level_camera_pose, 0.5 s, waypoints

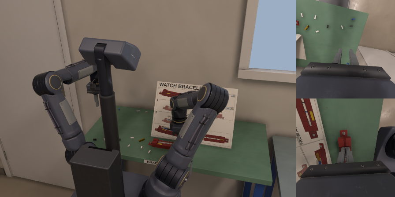R 131 850 1124, 3 100 -7, -29 -6 -96, 5. L -276 706 1286, 0 100 0, -98 0 19, 23. Base. Camera 887, -2 47 88, 100 3 0
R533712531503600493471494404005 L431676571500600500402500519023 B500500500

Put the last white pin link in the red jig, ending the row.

R532713531503600496471497404000
